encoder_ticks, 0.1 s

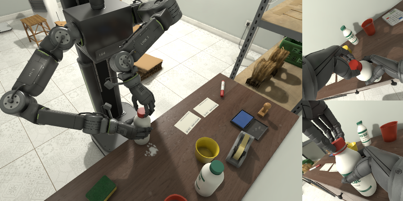R joints 35 61 -54 109 -76 16 -148, 509 -131 911, -2 92 -38, 100 2 0, 66, tips 12 0 106, 17 82 106, 3 75 107, -11 76 102, -24 78 91. L joints 114 -8 -110 84 80 -76 107, 508 -135 992, -1 -4 -100, -98 -21 1, 31, tips 14 -19 104, 18 -61 105, 4 -63 105, -10 -56 102, -23 -56 92. Torso joints 680. Camera 862 -411 1536, -50 46 -73, 67 74 1
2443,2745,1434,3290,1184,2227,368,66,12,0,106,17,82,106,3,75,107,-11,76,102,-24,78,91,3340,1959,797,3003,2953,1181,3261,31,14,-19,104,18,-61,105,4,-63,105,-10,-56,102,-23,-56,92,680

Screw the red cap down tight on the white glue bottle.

2440,2743,1437,3288,1190,2229,360,51,11,27,106,16,73,107,3,65,106,-10,68,102,-24,78,90,3276,2093,854,3108,2846,1357,2938,16,17,-59,85,17,-35,96,4,-46,100,-10,-52,101,-23,-56,92,681
